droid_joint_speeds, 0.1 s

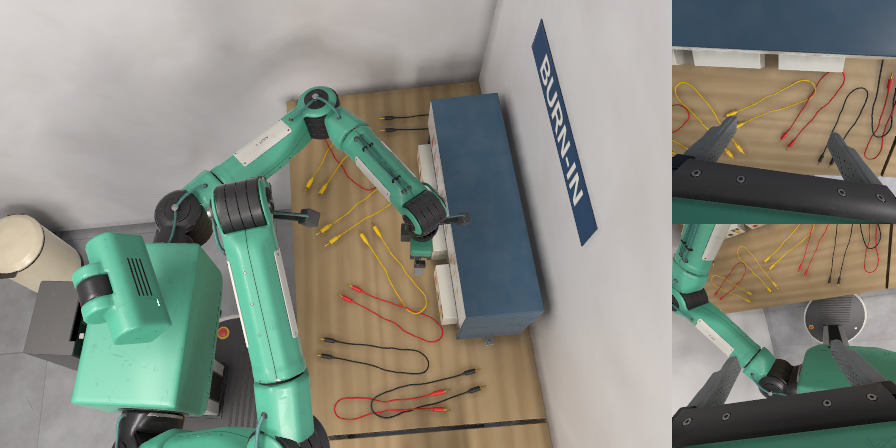R joints 128 -1 -59 82 -53 103 -83, 314 147 650, -3 26 -97, 11 -96 -26, 110. L joints 90 47 -81 100 92 -99 52, 599 252 268, 0 0 -100, -1 -100 0, 110. Torso joints 706. Base. Camera 529 -246 1611, -9 38 -92, 100 5 -8

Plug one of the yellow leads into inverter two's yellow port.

[0.00, 0.00, 0.00, 0.00, 0.00, 0.00, 0.00, 0.00, -0.18, 0.26, 0.03, 0.28, 0.04, 0.09, -0.95, 0.36, 0.000, 0.000, 0.000, 0.00]
